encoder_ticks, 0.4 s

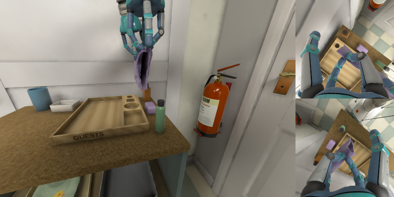R joints 117 28 -87 76 -62 88 156, 452 -4 244, 1 -2 -100, -6 100 -2, 2, tips 0 -5 121, 76 0 122, 0 10 121, -83 0 119. L joints 104 22 -70 44 -91 83 -42, 638 40 247, 32 -14 -94, 3 -99 16, 1, tips 0 9 121, 75 0 122, 0 -5 120, -75 0 122. Torso joints 435. Base. Head -1 20. Camera 169 -2 209, 94 -2 -34, -2 -100 0
3380,2367,1057,2912,1347,3049,3826,2,0,-5,121,76,0,122,0,10,121,-83,0,119,3226,2295,1256,2553,1010,2989,1570,1,0,9,121,75,0,122,0,-5,120,-75,0,122,435,0,0,2048,2036,2276

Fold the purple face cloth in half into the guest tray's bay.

3381,2372,1057,2922,1347,3047,3829,0,0,7,113,76,0,122,0,-6,110,-85,0,117,3227,2294,1256,2555,1009,2990,1574,0,0,-3,114,76,0,122,0,10,110,-75,0,122,435,21,-4,2105,2035,2276
